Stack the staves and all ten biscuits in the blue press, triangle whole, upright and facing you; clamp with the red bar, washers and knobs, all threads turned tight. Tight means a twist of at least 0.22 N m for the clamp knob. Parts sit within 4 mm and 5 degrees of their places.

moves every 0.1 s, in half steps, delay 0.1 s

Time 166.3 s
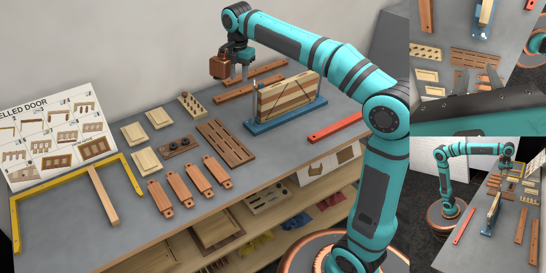C541 R515660506501600500581500442040

R345530410498456501500
R346538412498456501500
R348544413498456501500
R350550414498456501500
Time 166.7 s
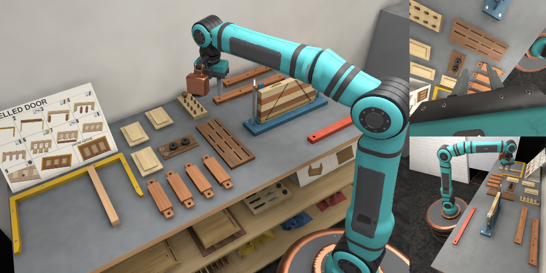C541 R491665493501600501593500462040

R352556415498454501500
R353562414498454501500
R355566415500454503500
R355568415500456503500
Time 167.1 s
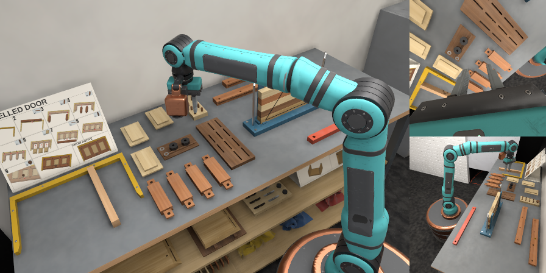C541 R468674480501600500599499485040

R355568415500456503500
R355570415498458501500
R356570417498458501500
R356570417498460501500
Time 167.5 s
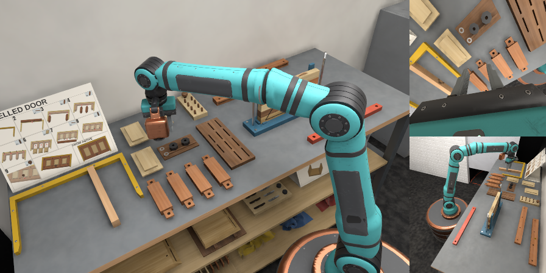C541 R446684467500600500600500509040

R357570416498462501500
R355570415498462501500
R356570417498464501500
R357572418498466501500
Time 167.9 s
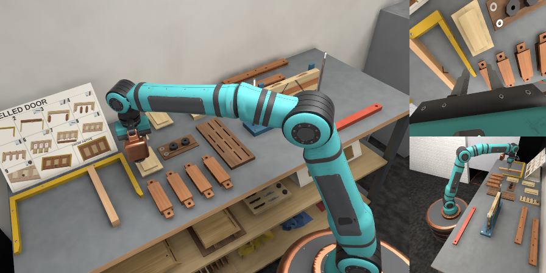C541 R423696454501600500596499529040

R359574417500470503500
R364576420501472502500
R372578424501476502500
R392574436500480500500
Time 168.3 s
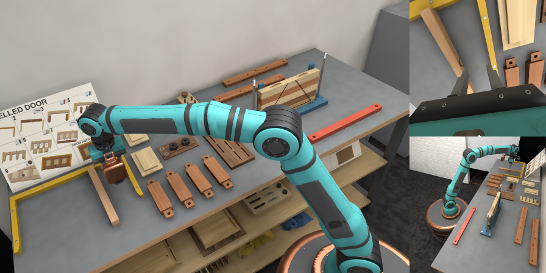C541 R401707442501600500590499544040

R421566451498484501500
R452550470
hold
R492512494
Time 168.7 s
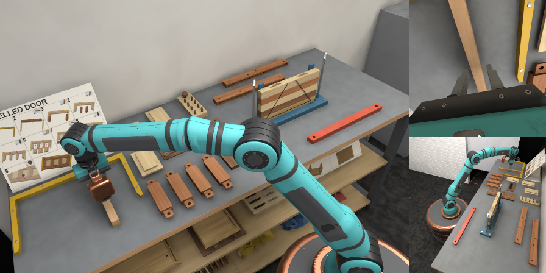C541 R389718435501600500586499552040

hold
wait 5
R503494500
R504494502
hold
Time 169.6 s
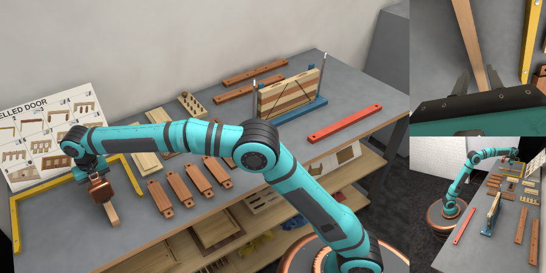C541 R388719434500600500585500552040

hold
hold
hold
R502514499
R503530497
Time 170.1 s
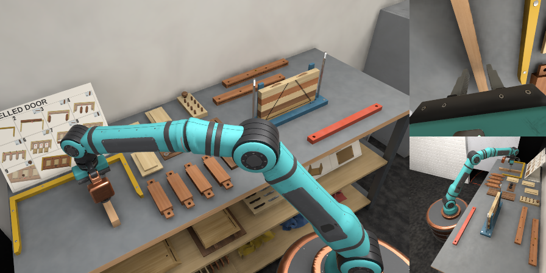C541 R388719435500600500585500552040

R503542497
R504542499
R503530500
R503520500
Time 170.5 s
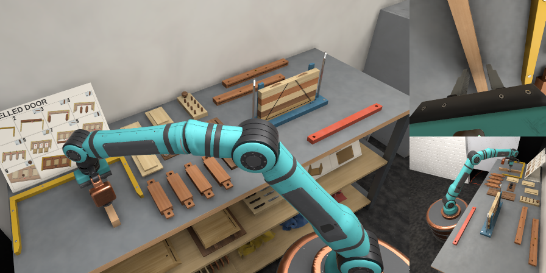C541 R388724435500600500585500552040

hold
hold
hold
R502496499501500502460
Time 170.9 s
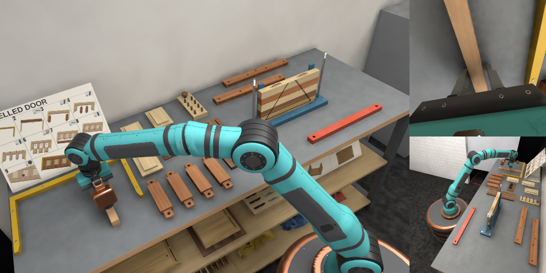C541 R388727435500600500585500552040

hold
hold
hold
R502494499
R502480499
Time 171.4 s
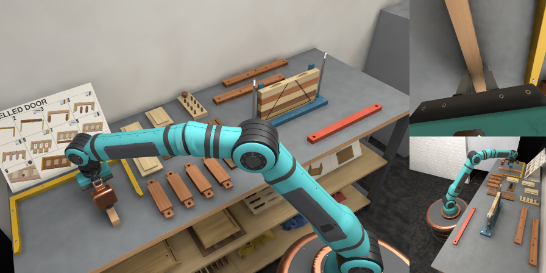C541 R388727435500600500585500552026

R504460499
R517430502500502500500
R536410506500506500500
R573408512500510500500
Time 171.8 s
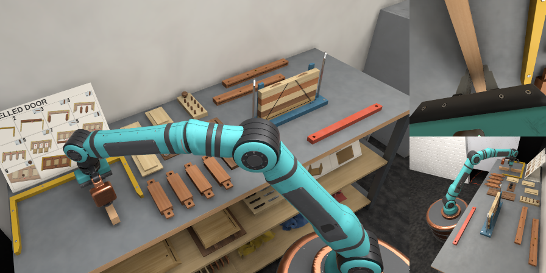C541 R389722435500600500586500552026

R606420518500516500500
R633438522500518500500
R647450527500522500500
R651460528500524500500
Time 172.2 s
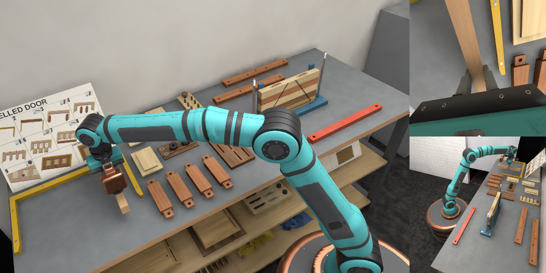C541 R404710438499600500590501545026

R654466529500526500500
R652470527500528497500
R652472527500530497500
R652472527500532497500
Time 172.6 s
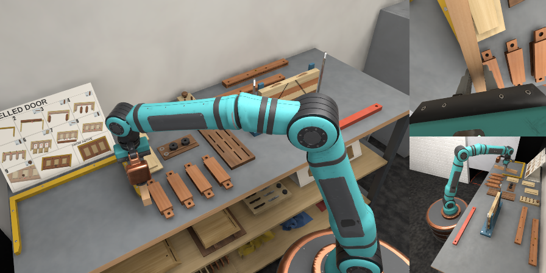C541 R428705442499600500595500532026

R652472527500532500500
R652472527500532500500
R651474526500534500500
R649474527500534500500
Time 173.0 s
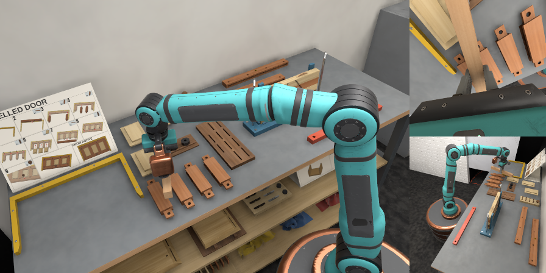C541 R451702447499600500599501515026

R649474527502536499500
R648474528502536499500
R649474530502536499500
R647474534499536498500
